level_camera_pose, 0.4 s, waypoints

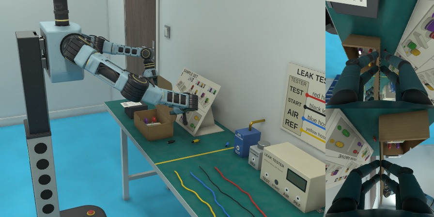R 71 658 1694, -26 47 84, -95 0 -30, 0, tips 19 -5 131, 19 8 131, -19 8 131, -19 -5 130. L -46 656 1962, 17 94 -30, 86 0 50, 1, tips 19 8 132, 19 -9 131, -19 -9 131, -19 9 131. Base. Camera 831, 0 36 93, 100 -1 0
R518665673474547584405500470000t500500500i500500500m500500500r500500500 L488664741517594470586500550001t500500500i500500500m500500500r500500500 B500500500

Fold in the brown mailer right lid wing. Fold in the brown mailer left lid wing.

R513664673503547588400500504000t500527482i500463473m500463472r500532476 L485664738526594478564500577000t500484491i500522487m500523487r500479488
